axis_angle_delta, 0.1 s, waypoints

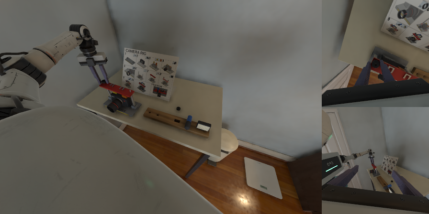R 434 -165 1195, 2 100 -7, 94 -4 -34, 128. L 362 685 967, 0 -2 -100, 73 -69 1, 35. Base. Head 38 48. Camera 132 49 1362, 53 41 -74, 62 -79 0

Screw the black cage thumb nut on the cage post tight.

right position: 0.0 0.0 0.0; rotation: 0.00 -0.20 -0.98 0.6
left position: 0.0 0.1 0.0; rotation: 0.00 -0.01 1.00 16.6
base: 0.1 0.0 -0.1
head: -0.6 0.0
